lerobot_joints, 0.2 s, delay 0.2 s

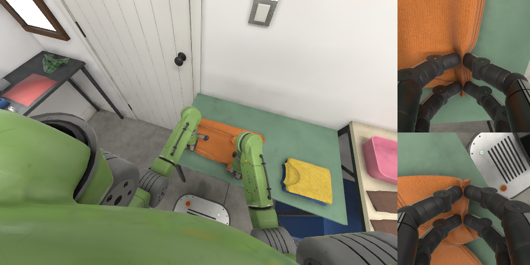R joints -22 -38 64 77 117 148 -5, 325 -112 834, -16 -12 -98, -83 56 7, 0, tips 18 -8 147, 18 8 147, -18 6 147, -18 -9 147. L joints -6 -32 69 60 48 -130 53, 395 162 815, -12 0 -99, -99 0 12, 0, tips 18 4 147, 18 -11 147, -18 -9 147, -18 7 148. Torso joints 737. Base. Camera 95 20 1566, 47 15 -87, 30 -95 0
{"right_j1.pos": -22.0, "right_j2.pos": -38.5, "right_j3.pos": 63.5, "right_j4.pos": 76.7, "right_j5.pos": 117.0, "right_j6.pos": 147.8, "right_j7.pos": -5.3, "right_grip.pos": 0, "right_thumb_x.pos": 18.3, "right_thumb_y.pos": -8.1, "right_thumb_z.pos": 147.0, "right_index_x.pos": 18.4, "right_index_y.pos": 7.7, "right_index_z.pos": 147.3, "right_middle_x.pos": -18.4, "right_middle_y.pos": 5.7, "right_middle_z.pos": 146.8, "right_ring_x.pos": -18.4, "right_ring_y.pos": -9.3, "right_ring_z.pos": 147.1, "left_j1.pos": -5.8, "left_j2.pos": -32.3, "left_j3.pos": 69.0, "left_j4.pos": 59.6, "left_j5.pos": 47.7, "left_j6.pos": -129.7, "left_j7.pos": 53.0, "left_grip.pos": 0, "left_thumb_x.pos": 18.1, "left_thumb_y.pos": 4.3, "left_thumb_z.pos": 147.1, "left_index_x.pos": 18.4, "left_index_y.pos": -10.7, "left_index_z.pos": 146.5, "left_middle_x.pos": -18.4, "left_middle_y.pos": -8.7, "left_middle_z.pos": 147.1, "left_ring_x.pos": -18.4, "left_ring_y.pos": 6.8, "left_ring_z.pos": 147.5, "t1.pos": 736.9, "forward.pos": 0.0, "left.pos": 0.0, "turn_left.pos": 0.0}

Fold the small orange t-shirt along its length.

{"right_j1.pos": -23.3, "right_j2.pos": -42.5, "right_j3.pos": 66.4, "right_j4.pos": 76.8, "right_j5.pos": 115.1, "right_j6.pos": 151.3, "right_j7.pos": -6.8, "right_grip.pos": 0, "right_thumb_x.pos": 18.3, "right_thumb_y.pos": 20.5, "right_thumb_z.pos": 129.2, "right_index_x.pos": 18.4, "right_index_y.pos": -32.8, "right_index_z.pos": 118.7, "right_middle_x.pos": -18.4, "right_middle_y.pos": -32.1, "right_middle_z.pos": 119.0, "right_ring_x.pos": -18.4, "right_ring_y.pos": 30.5, "right_ring_z.pos": 119.5, "left_j1.pos": -6.3, "left_j2.pos": -36.8, "left_j3.pos": 71.8, "left_j4.pos": 60.3, "left_j5.pos": 49.6, "left_j6.pos": -132.3, "left_j7.pos": 55.3, "left_grip.pos": 0, "left_thumb_x.pos": 18.1, "left_thumb_y.pos": -24.5, "left_thumb_z.pos": 128.2, "left_index_x.pos": 18.4, "left_index_y.pos": 28.7, "left_index_z.pos": 120.0, "left_middle_x.pos": -18.4, "left_middle_y.pos": 30.8, "left_middle_z.pos": 118.6, "left_ring_x.pos": -18.4, "left_ring_y.pos": -32.9, "left_ring_z.pos": 118.0, "t1.pos": 736.8, "forward.pos": 0.0, "left.pos": 0.0, "turn_left.pos": 0.0}
